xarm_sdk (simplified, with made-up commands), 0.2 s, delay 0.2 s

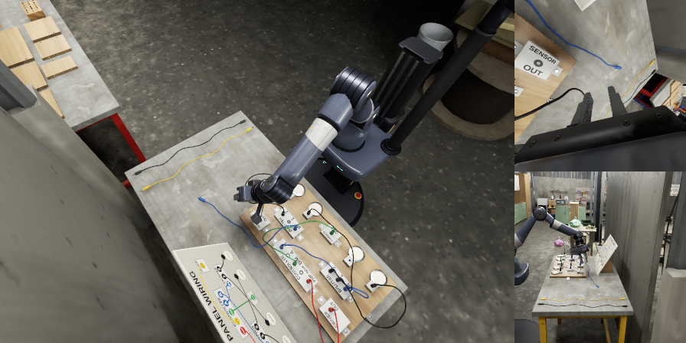R 636 -3 152, 24 -50 -83, 82 -36 45, 31. Base. Camera 841 326 1008, -32 -39 -87, -80 60 3
arm.set_servo_cartesian([636.1, -2.6, 152.2, 151.7, 18.7, 56.5])
arm.set_gripper_position(239)
base.move(0.0, 0.0, 0.0)

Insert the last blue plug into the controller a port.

arm.set_servo_cartesian([688.7, -71.8, 141.8, 158.0, 40.6, 79.8])
base.move(0.0, -0.2, 0.0)
